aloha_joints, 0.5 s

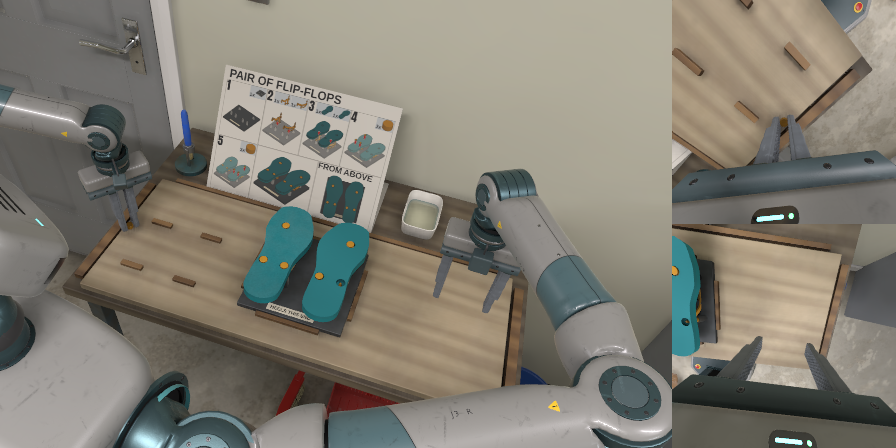R joints 110 61 -106 102 -81 89 -148, 579 -414 166, 0 0 -100, 12 -99 0, 80. L joints 98 57 -110 119 -93 75 -58, 516 309 36, 0 0 -100, -87 49 0, 15. Torso joints 644. Base. Camera -87 -398 978, 64 24 -73, 43 -90 9
[1.702, 0.991, -1.928, 2.075, -1.630, 1.317, -1.004, 0.11, 1.911, 1.069, -1.857, 1.777, -1.415, 1.551, -2.582, 0.62, 0.644, 0.000, 0.000, 0.000]

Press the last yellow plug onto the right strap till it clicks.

[1.757, 0.930, -1.875, 2.093, -1.553, 1.380, -0.938, 0.00, 1.911, 1.069, -1.857, 1.775, -1.415, 1.551, -2.584, 0.62, 0.644, 0.000, 0.000, 0.000]
